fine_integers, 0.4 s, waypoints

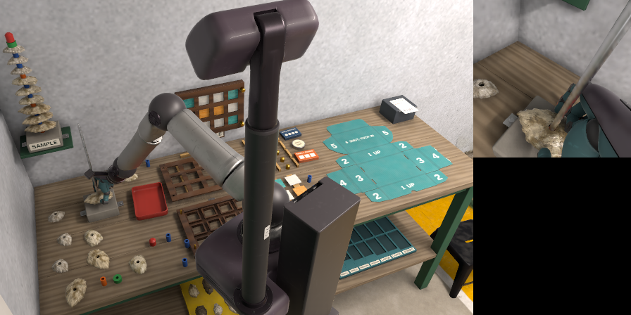R 708 179 60, 5 34 -94, 99 -15 0, 34, tips 16 14 111, 16 80 112, 7 45 63, -11 43 56, -22 42 51. Base. Camera -425 540 1152, 57 -52 -64, -67 -74 1
70809,17917,6044,-21914,-18829,-3870,3372,1623,1360,11090,1568,7956,11162,665,4506,6295,-1054,4276,5632,-2198,4169,5137,0,0,0

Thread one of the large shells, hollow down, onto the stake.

70788,17929,5950,-21912,-18831,-3865,4104,1536,464,12419,1469,9753,12480,665,4406,6895,-1054,4276,5832,-2198,4069,5237,1,0,0
